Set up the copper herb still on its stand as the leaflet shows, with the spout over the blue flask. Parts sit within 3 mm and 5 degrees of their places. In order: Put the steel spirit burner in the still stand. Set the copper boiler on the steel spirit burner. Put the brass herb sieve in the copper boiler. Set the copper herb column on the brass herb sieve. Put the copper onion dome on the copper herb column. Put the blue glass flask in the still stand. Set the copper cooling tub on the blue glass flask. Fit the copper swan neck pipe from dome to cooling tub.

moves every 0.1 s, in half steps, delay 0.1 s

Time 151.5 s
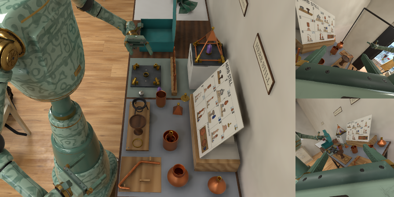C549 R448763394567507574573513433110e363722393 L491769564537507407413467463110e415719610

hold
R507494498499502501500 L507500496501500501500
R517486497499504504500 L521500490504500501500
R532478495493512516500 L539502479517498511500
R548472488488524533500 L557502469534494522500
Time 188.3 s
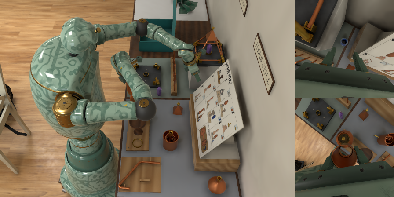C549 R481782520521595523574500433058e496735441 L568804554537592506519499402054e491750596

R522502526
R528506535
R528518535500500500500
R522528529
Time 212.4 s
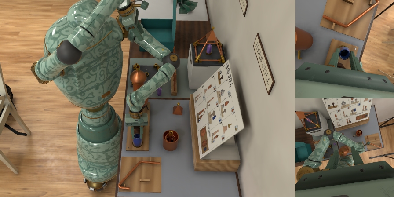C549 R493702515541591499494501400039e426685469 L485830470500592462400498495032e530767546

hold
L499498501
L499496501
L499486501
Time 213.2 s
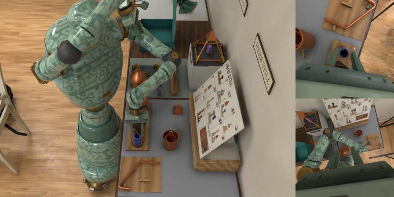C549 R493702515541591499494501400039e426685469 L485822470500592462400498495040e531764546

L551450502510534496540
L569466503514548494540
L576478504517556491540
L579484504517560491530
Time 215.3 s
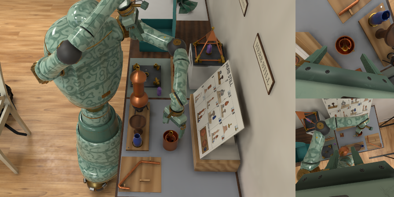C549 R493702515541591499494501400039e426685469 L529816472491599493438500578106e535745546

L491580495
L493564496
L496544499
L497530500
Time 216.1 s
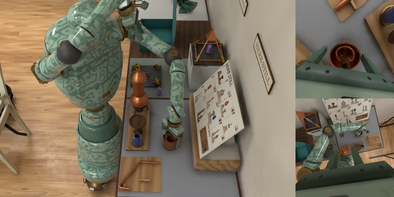C549 R493702515541591499494501400039e426685469 L527835470491599493438500579106e531756542

L500498500500500500460
L499500499500500500460
L497500500500500500490
L499500501500500500490
L499500501500500500490
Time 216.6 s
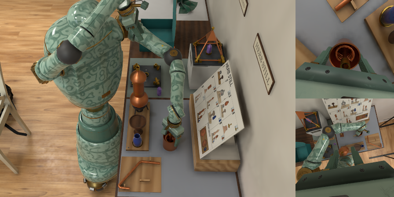C549 R493702515541591499494501400039e426685469 L527835470491599493438500579079e531756542

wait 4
L499484499
L496468499500494500500
L490448496500476500500
L483438495500456500500
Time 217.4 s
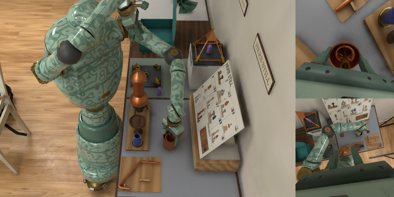C549 R493702515541591499494501400039e426685469 L527833470491599493437500578079e532755543

L477442495500442500500
L477452495500438500500
L479456496500434500500
L479458499499434501500
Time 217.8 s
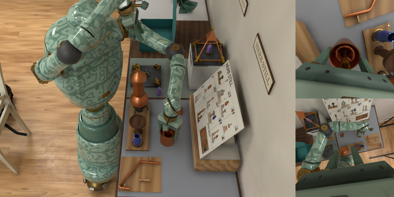C549 R493702515541591499494501400039e426685469 L523822469494599491413499549079e534749544

L476460502499434501500e504492504
L476460502500436500500
L473462505500436500500
L470462505500434500500
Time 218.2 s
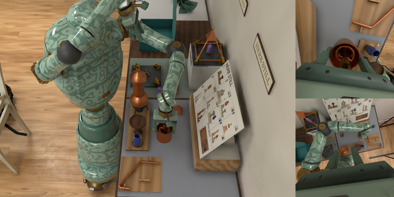C549 R493702515541591499494501400039e426685469 L519814469499599489400499504079e534746545

L470464508500434500500
L468466511500436500500
L466470512499436501500
L466474515499436501500
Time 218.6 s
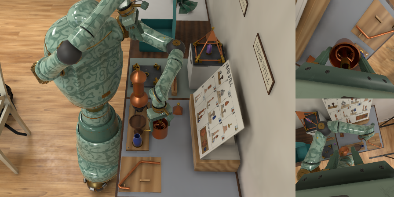C549 R493702515541591499494501400039e426685469 L513807470504599490409500458079e534743544

L465476516500434500500
L462480519500434500500
L459482519500436500500
L458486521500436500500
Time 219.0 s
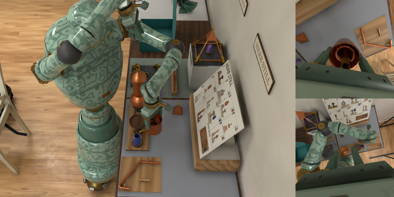C549 R493702515541591499494501400039e426685469 L504802474509599494444500417079e533742542

L459490522500434500500
L459494522499434501500
L458496521499436501500
L457498519499436501500
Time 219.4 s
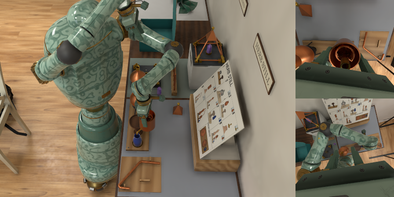C549 R493702515541591499494501400039e426685469 L497800478510599498482500402079e531744540

L455500518501434501500e484528485
L454502516501436501500e481530482
L441506518500446500500
L430510518500458500500e474520475
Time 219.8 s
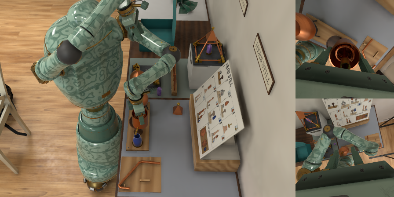C549 R493702515541591499494501400039e426685469 L488800482510599503529500404079e528749536

R499498501 L438510512500476500500e478506476
L458508506e486498483
L480506503
L492502500
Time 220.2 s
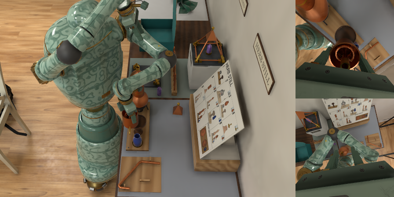C549 R493702515541591499494501400039e426685469 L476803484509599505547500412079e523751532

hold
hold
hold
hold
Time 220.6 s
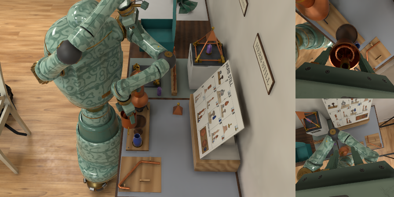C549 R493702515541591499494501400039e426685469 L475803484509599505547500411079e523751531

hold
L510496507
L521498512
L537500522501500501500
L546504527503500503500
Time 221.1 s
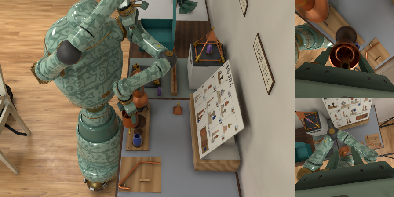C549 R493702515541591499494501400039e426685469 L477803485509599505547500411079e524751533

L537506522
L523506514
L510506507
L503504503
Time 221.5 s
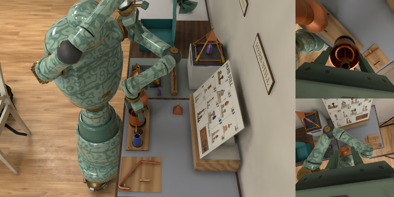C549 R493702515541591499494501400039e426685469 L485805490508600506547502412079e530752540

hold
L500500500
L500506500
L499514501
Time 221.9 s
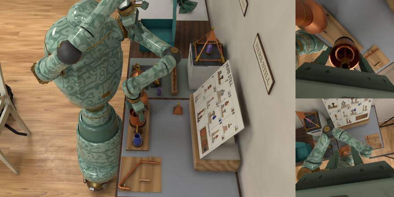C549 R493702515541591499494501400039e426685469 L486806490508599506547502412079e530752540

L499512501
L499506501
L500502500
hold
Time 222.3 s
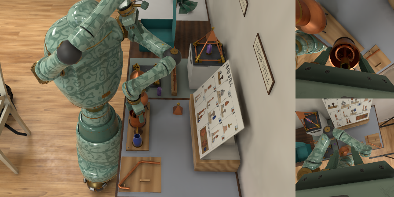C549 R493702515541591499494501400039e426685469 L486809490508599506546502411079e530754540

hold
hold
L500498500
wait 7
L499500501500500500519
hold
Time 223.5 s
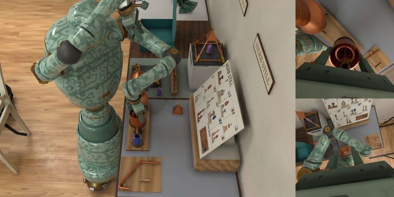C549 R493702515541591499494501400039e426685469 L486809490508599506546502411096e530754540

hold
L500498500
L500496500
L500486500
L499472501
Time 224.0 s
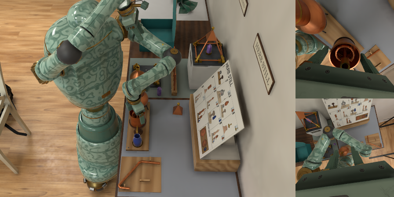C549 R493702515541591499494501400039e426685469 L486808490508599506547502412098e530753540

L501452501
L507442501499506499500
L525452500499522496500
L545468499498540493500
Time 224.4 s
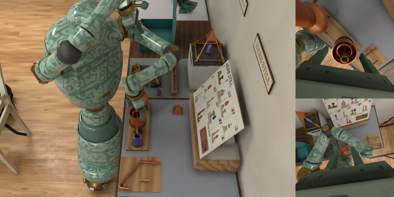C549 R493702515541591499494501400039e426685469 L486800490508599506545501411098e531748540

L555480500497552492500
L555484500496556490500
L552486500496558487500
R499502499 L552486500496560487500
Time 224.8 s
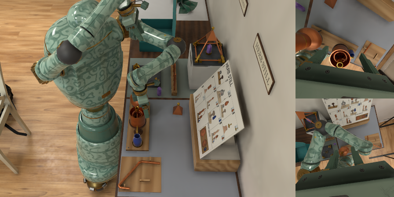C549 R493702515541591499494501400039e426685469 L497795490515599499512497401098e535740546

R498512493 L552486500497560489500
R500530483499500501500 L554486502497560489500
R498556468496494507500 L551486502496560487500
R495580453493488513500 L551486502496558487500
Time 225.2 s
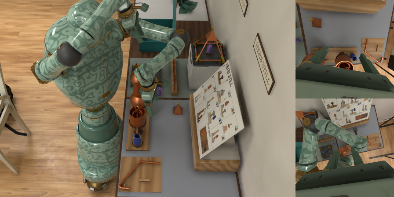C549 R493705513541591498494501400039e426686467 L508792490520597488469495405098e540735555

R490596441491482521500 L551486502497558489500
R487606435488476527500 L551486502497560489500
R486608434486474531500 L550488503496560490500
R483608434486474531494 L550490506496558490500
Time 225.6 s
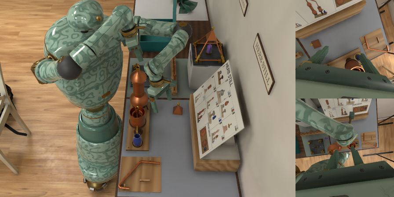C549 R491727500526597496510493401039e427697455 L520789490519595474427496431098e545733569

R483606431485474530500 L557492507496552490500
R483604431485474530500 L560494507497540492500
R485606430484474531500e510538481 L552498506499522496500
R486604431485474530500 L534502505
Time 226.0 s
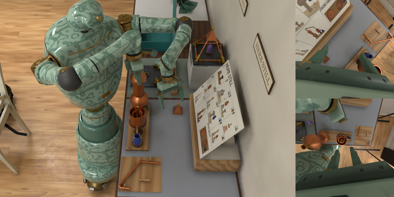C549 R488750485505599489530488406033e428705449 L532788491515593466409499459098e547734579

R485604430485474530500 L517502503
R483604428486472531500
R485602430485472530500
R489600431485474530500
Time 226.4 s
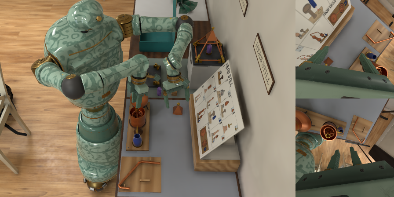C549 R486770472488597479549488414033e430710448 L535788492514593466408499460098e547734580

R490604429485474530500
R490604429485474530500
R492602431485474527500
R493602429485474527500
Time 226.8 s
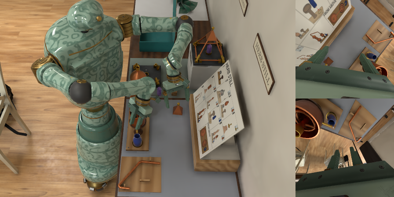C549 R483791457472590466566493426033e436719450 L536788492514593466408499460098e547734580

R496604432488478524500 L499500501500502500500
R499602438492484517500
R500596445496490507500
R500584450e501572496 L500498500
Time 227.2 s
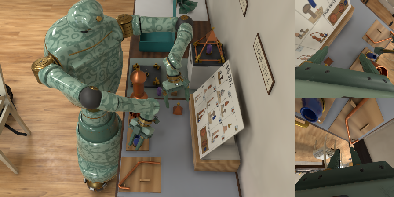C549 R482816441462580453578501438033e443736453 L535789492514593466408499461098e547734580

R501560467e494552494
R501536482e497532497
R501514493
R500504497 L499498501
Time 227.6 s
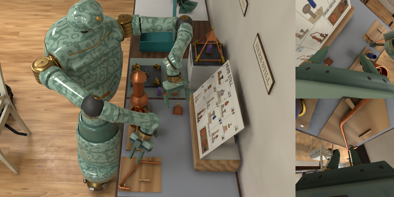C549 R482828434463580453579500439033e442744452 L536788492514593466408499461098e547734580

R500500500
hold
R500500500
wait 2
R497500500
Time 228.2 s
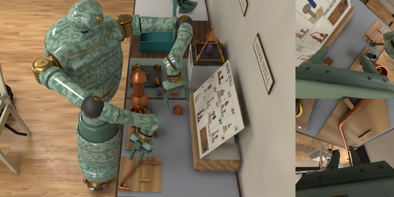C549 R482828434463580453579500439033e442745452 L536788492514593465408499461098e547734580

R496510493
R491526486
R483546475
R475556465
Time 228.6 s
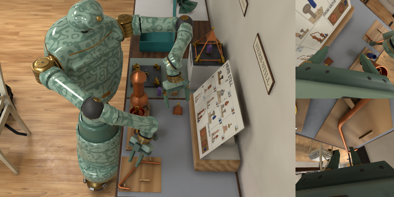C549 R481832432463580453579500439033e442746452 L536788492514593465408499461098e547734580

R477550469
R484536479
R488524486
R490516490500502500500
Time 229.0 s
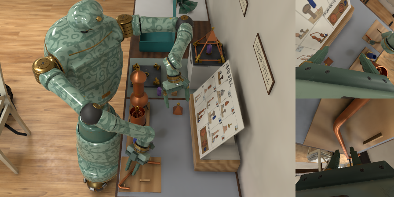C549 R476842426463580452579500439033e439755450 L536788492514593465408499461098e547734580

hold
hold
R500500500
R500500500500500500468
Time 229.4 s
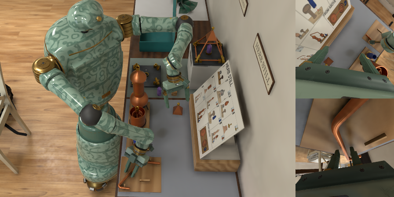C549 R476843425462580453578500438033e439755450 L536788492514593465408499461098e547734580

hold
hold
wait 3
R499484501
R500466506
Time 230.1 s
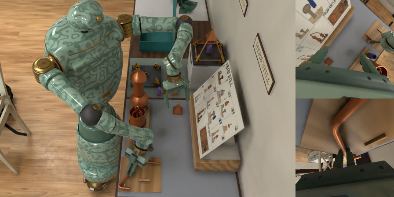C549 R476843425462580453578500438011e439756451 L536788492514593465408499461098e547734580

R505438521
R508420541503502500500
R507414554510510498500
R503420558521520498500
